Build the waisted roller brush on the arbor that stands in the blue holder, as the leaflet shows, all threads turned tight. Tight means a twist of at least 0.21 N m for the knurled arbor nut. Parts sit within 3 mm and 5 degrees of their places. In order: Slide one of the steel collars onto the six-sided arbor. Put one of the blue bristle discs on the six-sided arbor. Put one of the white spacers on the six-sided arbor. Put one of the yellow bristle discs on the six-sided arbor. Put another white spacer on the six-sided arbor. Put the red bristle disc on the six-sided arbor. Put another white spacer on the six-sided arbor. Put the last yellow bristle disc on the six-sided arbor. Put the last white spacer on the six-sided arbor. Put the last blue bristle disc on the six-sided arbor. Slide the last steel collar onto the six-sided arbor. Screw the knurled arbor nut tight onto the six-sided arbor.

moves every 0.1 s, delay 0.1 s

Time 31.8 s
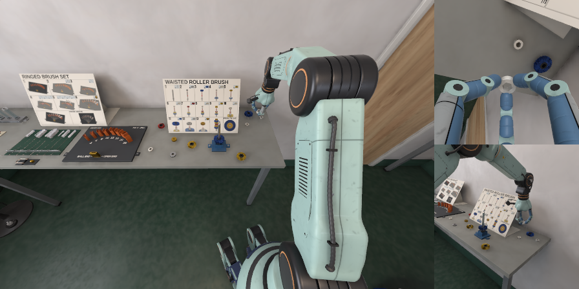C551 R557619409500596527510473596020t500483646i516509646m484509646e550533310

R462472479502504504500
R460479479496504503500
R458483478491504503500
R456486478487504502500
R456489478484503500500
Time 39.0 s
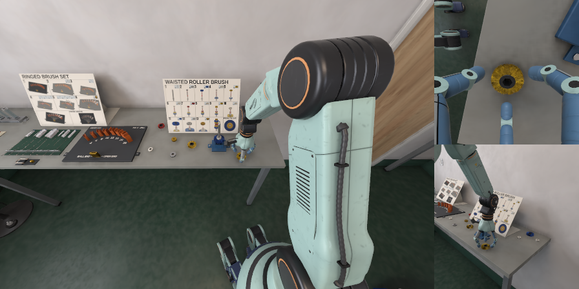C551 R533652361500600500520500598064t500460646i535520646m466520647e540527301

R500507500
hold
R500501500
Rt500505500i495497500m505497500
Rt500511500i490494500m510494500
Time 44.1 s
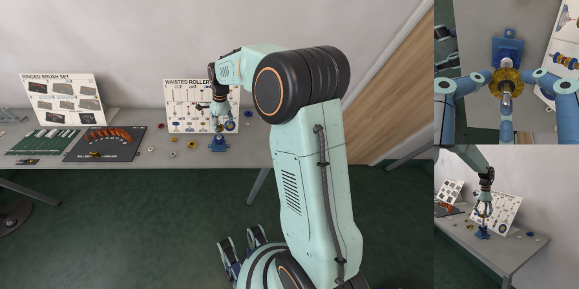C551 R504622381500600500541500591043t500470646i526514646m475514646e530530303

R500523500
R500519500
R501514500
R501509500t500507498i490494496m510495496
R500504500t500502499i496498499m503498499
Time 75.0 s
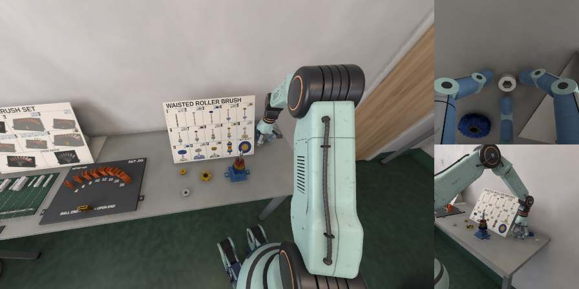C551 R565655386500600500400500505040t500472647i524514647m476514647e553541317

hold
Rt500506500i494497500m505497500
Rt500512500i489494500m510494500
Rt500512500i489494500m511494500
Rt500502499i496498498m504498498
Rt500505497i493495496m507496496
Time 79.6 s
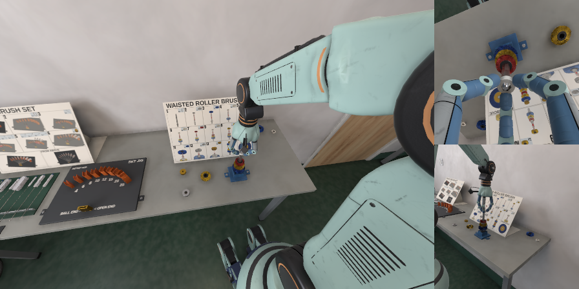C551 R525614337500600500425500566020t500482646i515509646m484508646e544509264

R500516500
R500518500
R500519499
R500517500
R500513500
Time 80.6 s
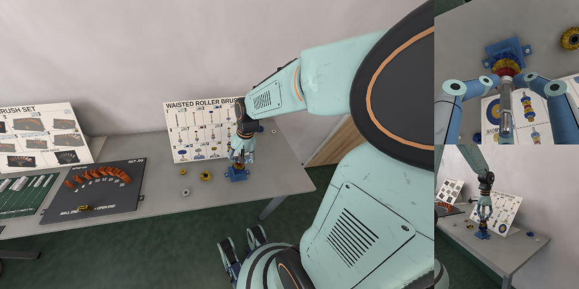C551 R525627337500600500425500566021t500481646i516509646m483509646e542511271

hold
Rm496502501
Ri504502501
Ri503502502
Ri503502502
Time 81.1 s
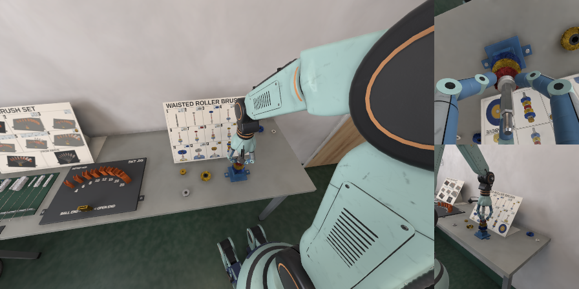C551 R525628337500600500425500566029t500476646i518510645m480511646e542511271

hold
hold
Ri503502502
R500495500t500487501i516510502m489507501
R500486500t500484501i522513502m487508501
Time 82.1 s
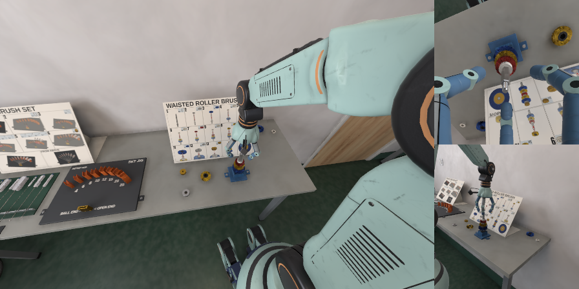C551 R525612337500600500425500566065t500460647i536521647m466520646e544509263

R465473496
R454493495
R453514495500501500500
R459530495
R465538496
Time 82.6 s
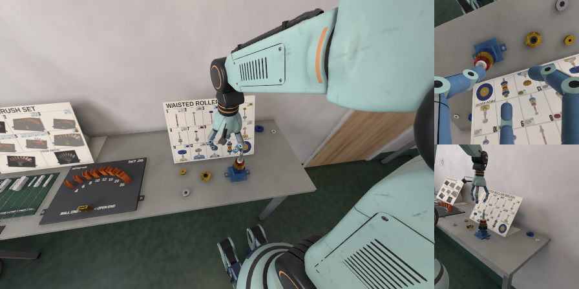C551 R507603335501600500425500567064t500460647i535520647m465520646e544509263

R470543496
R474547496500501501500
R478550497
R484550498
R489549498
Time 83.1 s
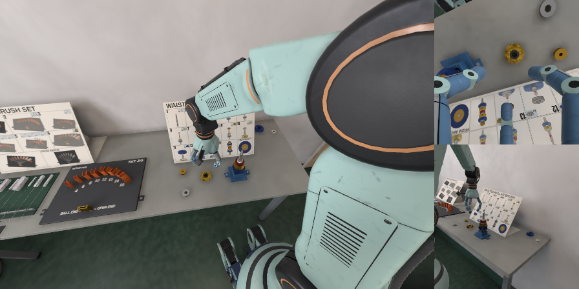C551 R491626333501600500426500568064t500460647i535520647m465520646e534514276

R494543499
R498534499
R500527499
R500517500500501500500
R500507500
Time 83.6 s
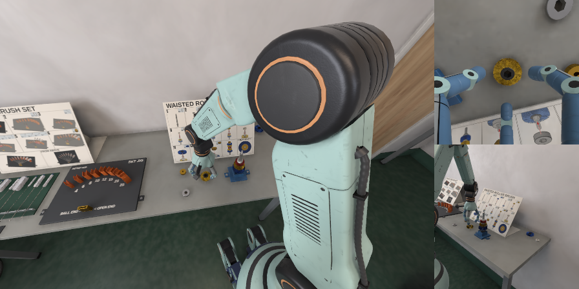C551 R487647333500600500426500568064t500460647i535520647m465520646e525521287

hold
hold
hold
R500507500
R500514500
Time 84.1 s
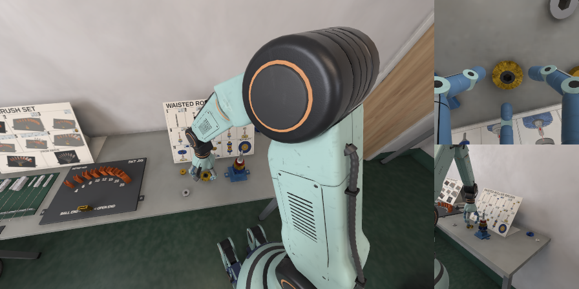C551 R487649333500600500427500568064t500460647i535520647m465520646e524522288

R500515500
R500511501
R500506500
hold
hold
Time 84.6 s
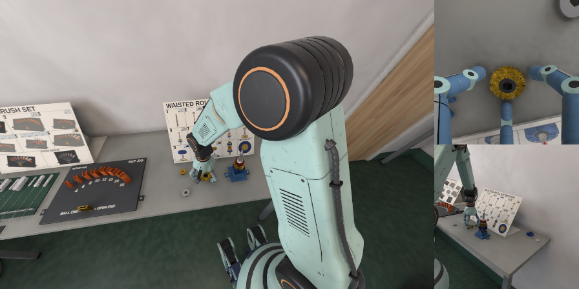C551 R487655333500600500427500568064t500460647i535520647m465520646e522524291

R500500500t500506500i495497500m505497500
Rt500512500i490494500m510494500
Rt500512500i490494500m510494500
Rt500502500i498499500m502499500
Rt500505498i493496498m506496498
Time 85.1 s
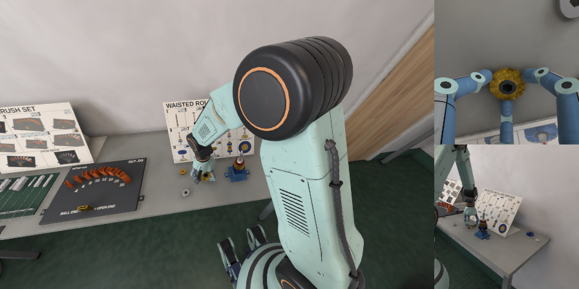C551 R487655333500600500427500568046t500470647i528516647m473516647e522524291

Rt500509496i488493495m512493495
Rt500511496i486492494m514492495
hold
hold
R500491500
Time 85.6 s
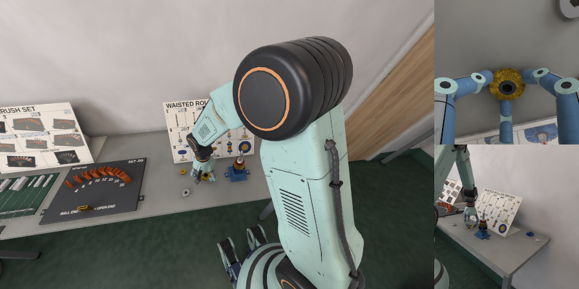C551 R487655333500600500427500568044t500471646i526515646m473514646e522524291

R500480500i488493496
R500471500500503500500
R501464500500506500500
R503458501500509500500
R505453501500512500500
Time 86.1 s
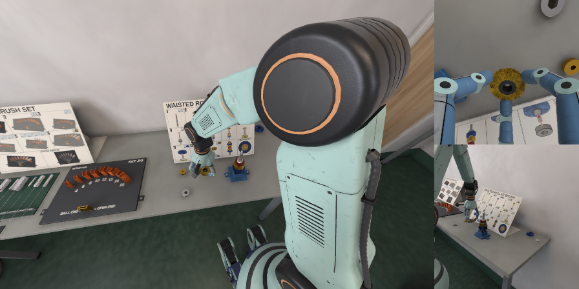C551 R488641333500600500431500573044t500471646i526515646m473514646e527519285

R508453501500514500500
R511453501499516500500i487492495m513495495
R516455502499517499500
R521458503500517499500
R530464503500517500500
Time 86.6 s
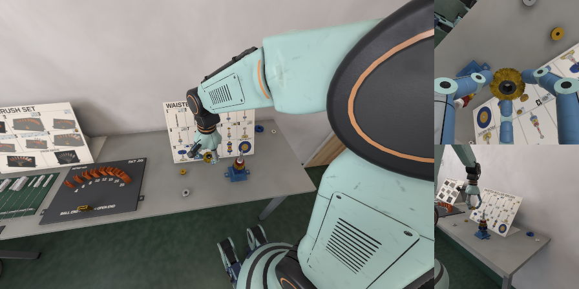C551 R494615334500600500455500589044t500471646i527515646m474515646e537512272

R537470504500516500500
R541476504500514499500
R542481505500513499500
R539486504499511499500
R534490503499508499500
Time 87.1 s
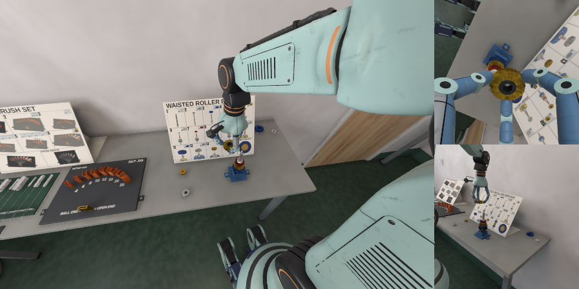C551 R515601336499600500481499598044t500471646i527515646m474515646e545508260

R526493503500504499500
R519496503
R510498502
hold
R500500500
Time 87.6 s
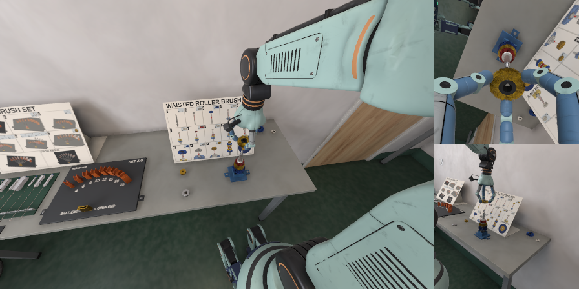C551 R526598336500600500486500599043t500471646i527515646m474515646e546508257

hold
R500502500
R500507500
R500513500500499500500
R500518499500498500500
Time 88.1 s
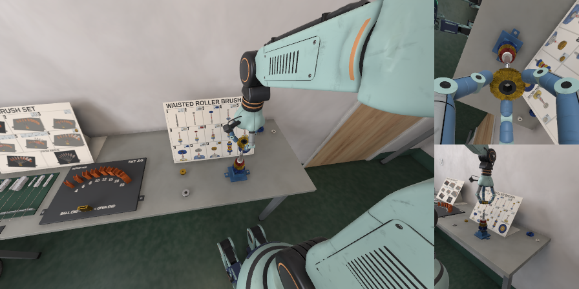C551 R526600337500600500486500599043t500471646i527515646m474515646e546508257

R500519499500498500500
R500517500i486494495m513494496
R500515500
R500513500
R500511499
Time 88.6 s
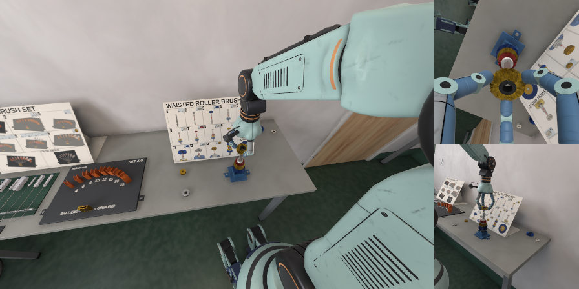C551 R526609336500600500484500599044t500472646i526516646m474515646e545509260

R500510500
R500510500
R500511500
R500512500
R500514500
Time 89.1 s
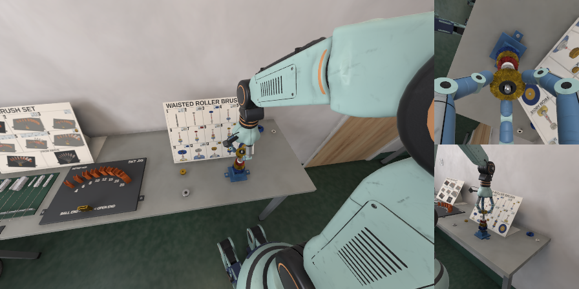C551 R526615336500600500484500599044t500472646i526516646m474515646e544509263

R500515500
R500515500
R500515500
R500512500
R500508500t500507498i490494496m511496496
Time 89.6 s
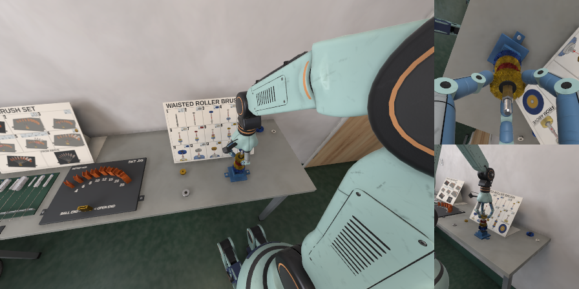C551 R526623336500600500484500599044t500472646i526516646m474515646e543510268

Rt500502499i497498499m504498499
Rt500499500i501501500m499500500
Rt500497500i502502500m497502500
Rt500495500i504503500m496503500
Rt500493500i505502500m495503500
Ri503501500m497502500
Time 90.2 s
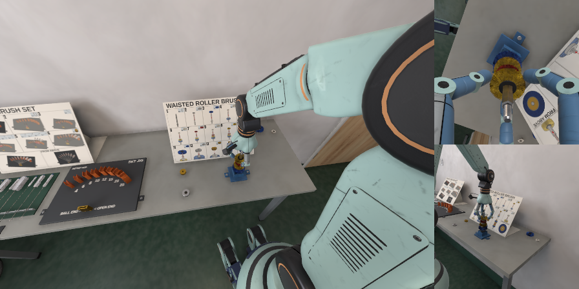C551 R526625336500600500484500599050t500468646i529518646m471517646e543510269

hold
hold
hold
R500490500i501500500m499501500
R500478500t500499500
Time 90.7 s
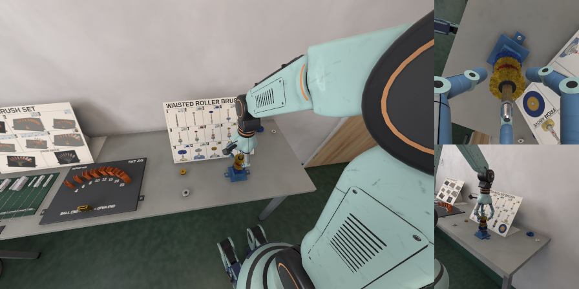C551 R526624336500600500484500599058t500463646i532519646m468518646e543510269

R501468500
R502461501t500505500i495497500m505497500
R506458507502500501500t500501500i498499500m502499500
R513458515504500501500t500504500i494497499m506496499
R522466524508500501500t500504500i496498500m503498500
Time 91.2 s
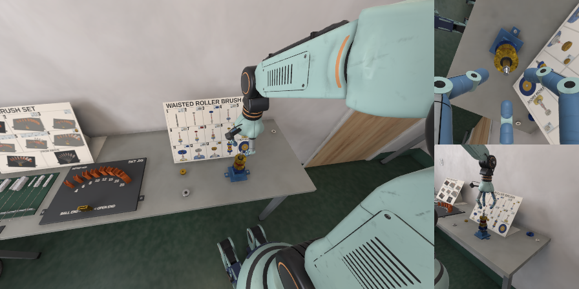C551 R528604338499600503484497599053t500465646i530517646m470518646e545508260

R529477532512500502500t500504501m503498501
R532490535516501501500t500503501i497498501m503498501
R533500536518501500500t500504500m503498500
R533508536519501499500t500504499i495497499m505497498
R533513536519501498500t500501500i499500500m501500500
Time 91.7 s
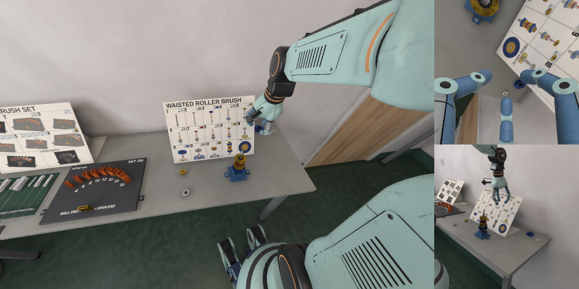C551 R544597357498596528485472595042t500471647i525514647m475514647e545508257

R532517535516501498500t500504499i495497498m505497498
R532521535513501497500t500499501i501500501m499501501
R532523537508501496500t500500501i501501501m499500501
R532524537503501497500
R532525537497502497500
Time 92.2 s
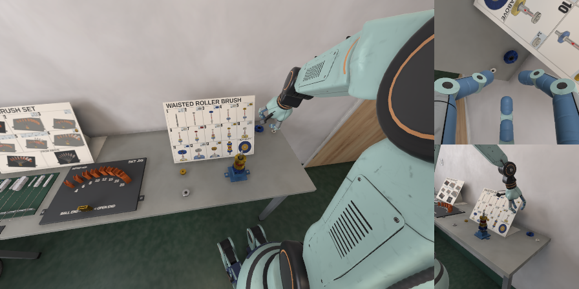C551 R562606377503588548485453587039t500472647i523513647m476514646e546510269

R531525536492502498500
R530527536487501499500
R529528534484501500500
R528530532483501501500
R525532530483501502500
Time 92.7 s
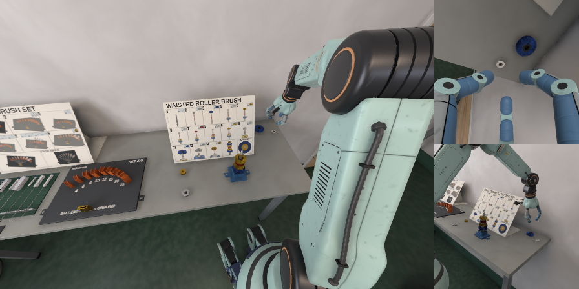C551 R579621395504596527486474595039t500472647i524514647m476514647e554523298

R522536527484500502500
R520541524486500502500
R515541518490501501500
R508536510494500501500
R503529504
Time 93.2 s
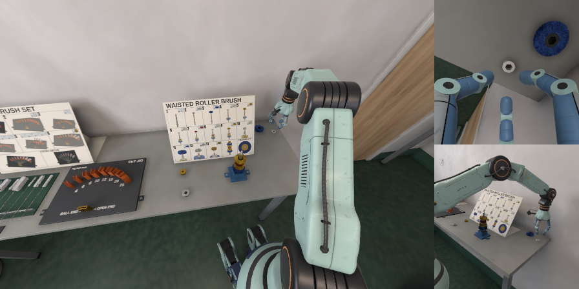C551 R589641406500600501488499599039t500472647i524514647m476514647e565552324

R501520502500500500500
R500511501
hold
hold
hold
hold
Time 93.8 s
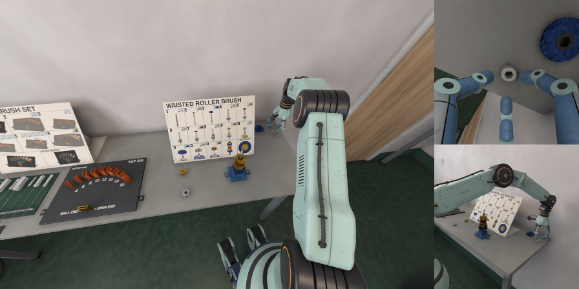C551 R590649407500600500487500599039t500472647i524514647m476514647e567559328

R498505500
R497509500
R497512500
R499513500
R500511500
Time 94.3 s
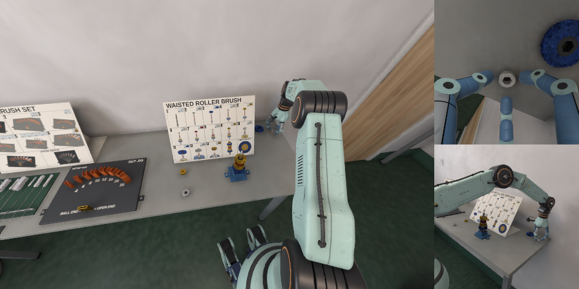C551 R589653407500600500487500599039t500472647i524514647m476514647e567560328

R500508500
R500504500
hold
Rt500507500i495497500m506497500
Rt500513500i489494500m511494500
Ri489494500m511494500
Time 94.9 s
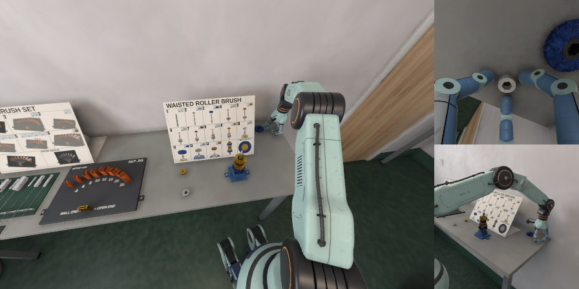C551 R589655407500600500487500599038t500473647i523514647m476513647e567562329

R500502500t500504498i496497498m504498498
Rt500506497i492495496m508496496
Rt500507496i491495495m509495495
hold
hold
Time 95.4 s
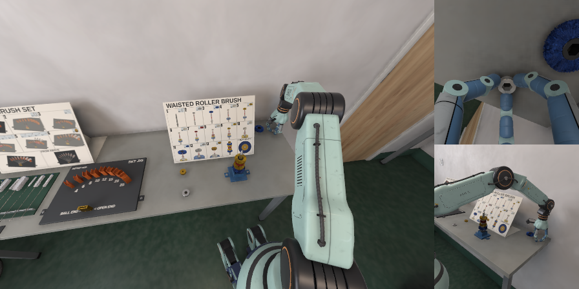C551 R589655407500600500487500599021t500483646i516509646m484509646e567562329

R500491500
R500479499
R499468498502499499500
R498461496504497499500
R496455493508496498500
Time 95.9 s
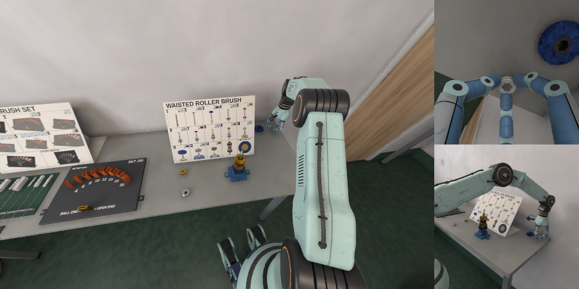C551 R588647407500600501487499599020t500483646i516509646m484509646e566557326

R493452488512495497500
R489455482515494497500
R486462477516494497500
R483468472516494496500
R479473468516493496500
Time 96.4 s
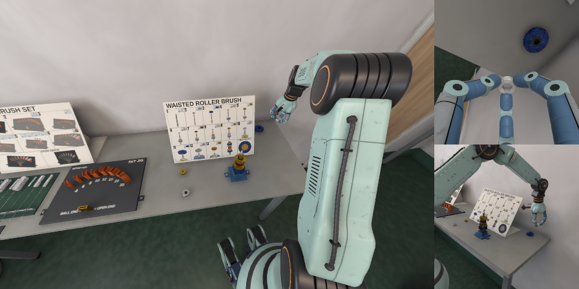C551 R584624400505597525477477594020t500483646i516509646m484509646e558531307

R474478464514493497500
R471482461512493497500
R467484460507492498500
R466487461501492499500
R466489462495491500500
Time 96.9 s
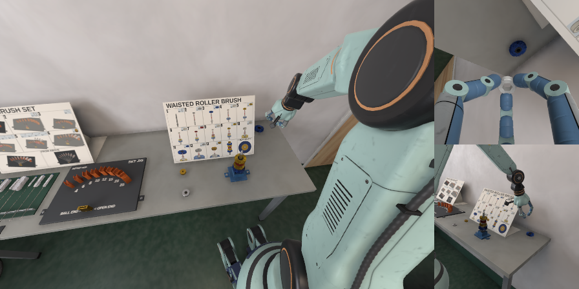C551 R569612381506587549462457582020t500483646i516509646m484509646e548513278

R466490463490491500500
R467490466485493500500
R468492468482493501500
R469493470482494500500
R469493470481494500500
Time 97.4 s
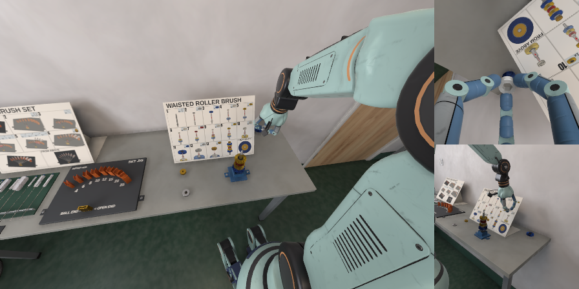C551 R550606361500594533450471582020t500483646i516509646m484509646e545509263

R468492468481494499500
R467493468483495499500
R469494470488496499500
R473495474491497499500
R479496479
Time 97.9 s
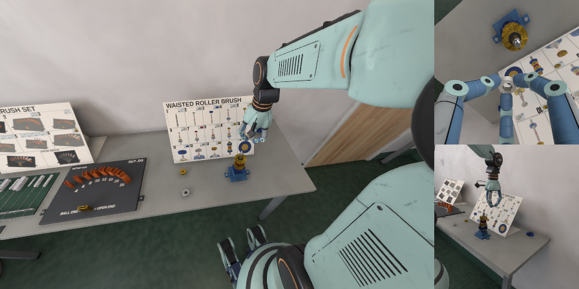C551 R533603343500600505442495581020t500483646i516509646m484509646e545508260

R484497485497499500500
R492498491
R498500497499500500500
hold
R500500501
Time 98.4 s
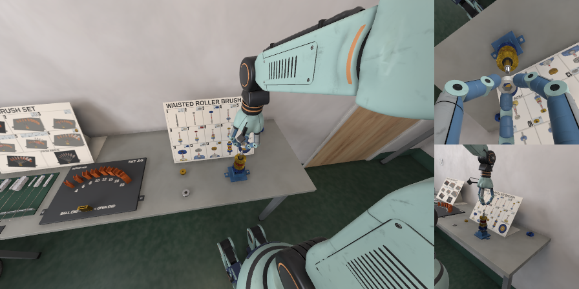C551 R526602336500600501440500580020t500483646i516509646m484509646e546508257

R500501500
R499508500500501500500
R499515501500502500500
R499518501
R500517501
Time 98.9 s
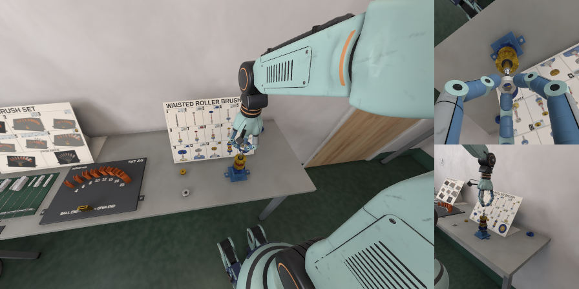C551 R525605336500600500441500581020t500483646i516509646m484509646e545508259

R500514500
R500511500
R500510500
R500511500
R500512500
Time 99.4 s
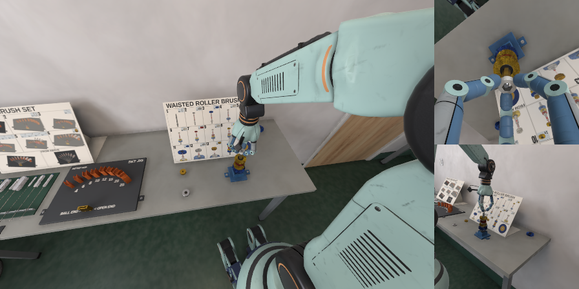C551 R525612337500600500442500581020t500483646i516509646m484509646e544509262

R500511500t500506498i491497496
R500512500
R500513500
R500512500
R500509500t500504498i493497497m507497497
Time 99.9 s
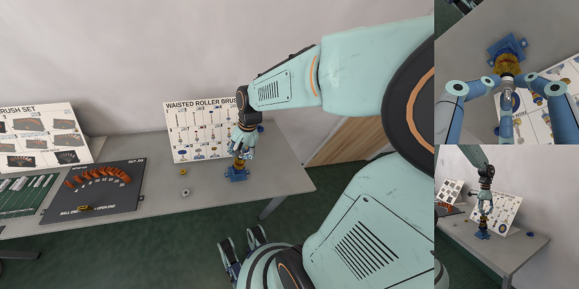C551 R525619337500600500442500581020t500483646i516510646m483509646e543510266

R500504500t500501499i498499499m502499499
Rt500499500i501500500m499501500
Rt500497500i503502500m497502500
Rt500495500i504503500m496502500
Rt500492500i506503500m495503500
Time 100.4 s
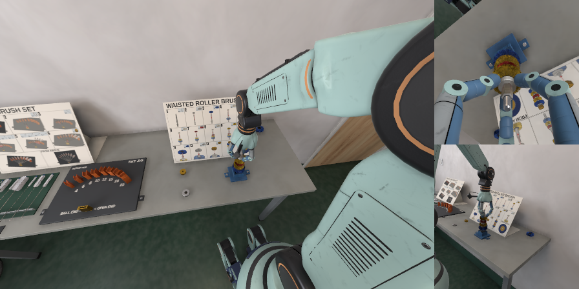C551 R525621337500600500442500581023t500482646i517511646m482510646e543510267

Rt500493500i506503500
Rt500494501i505502501m496503501
Rt500499500i504501501
Rt500501500i502500501m497502501
Rt500502500i499499500
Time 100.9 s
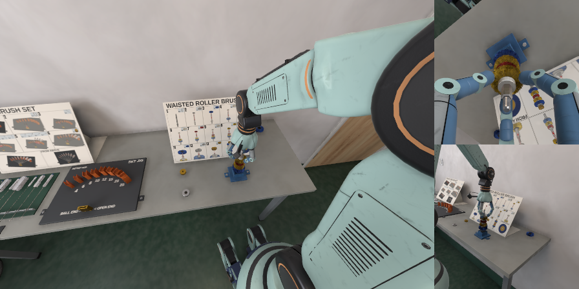C551 R525622337500600500442500581038t500473647i524514647m477513646e543510267

Ri497499499m502499499
Rt500504498i493496497m508496497
Rt500502499i497499499m503498499
Rt500505498i495497498m505497498
Rt500504499i495497498m505497498
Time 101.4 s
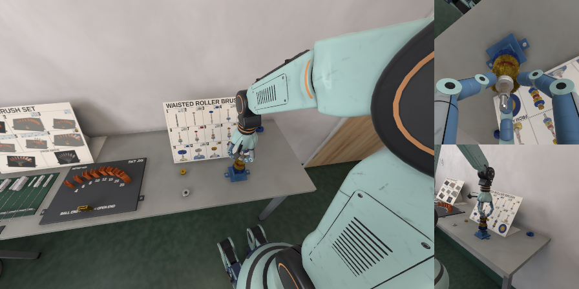C551 R525622337500600500442500581030t500477645i520512645m480512645e543510267

Rt500504499i494497498
Rt500496502i502501502m496502502
Rt500495502i503501502m495503503
Rt500494502m494503503
Rt500497501m497502502
